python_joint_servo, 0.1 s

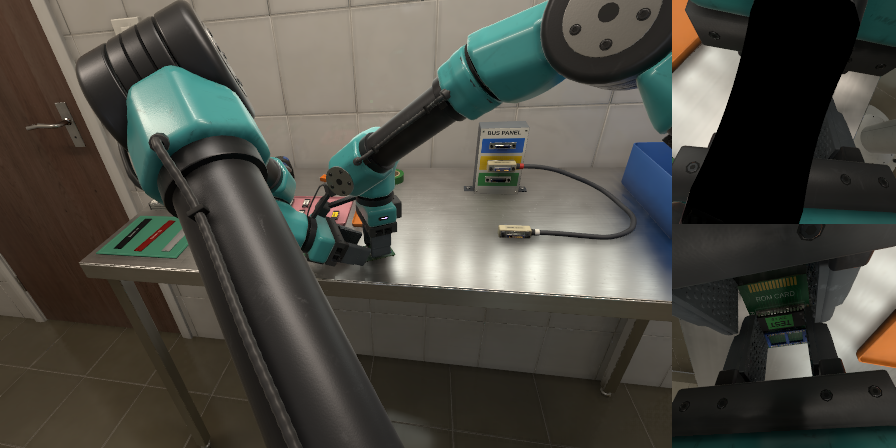R joints -34 62 81 -22 51 -46, 647 132 22, 0 0 -100, 100 9 0, 36. L joints 8 48 89 51 57 52, 642 173 24, 8 -86 -50, -100 -9 -1, 49. Camera 29 258 473, 84 -7 -53, -14 -99 -10
right.servo_j([-0.587, 1.078, 1.412, -0.380, 0.886, -0.798])
right.gripper.move(0.036)
left.servo_j([0.142, 0.837, 1.548, 0.884, 0.990, 0.906])
left.gripper.move(0.049)

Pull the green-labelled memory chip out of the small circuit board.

right.servo_j([-0.588, 1.074, 1.409, -0.377, 0.893, -0.801])
right.gripper.move(0.000)
left.servo_j([0.143, 0.839, 1.548, 0.885, 0.988, 0.905])
left.gripper.move(0.039)
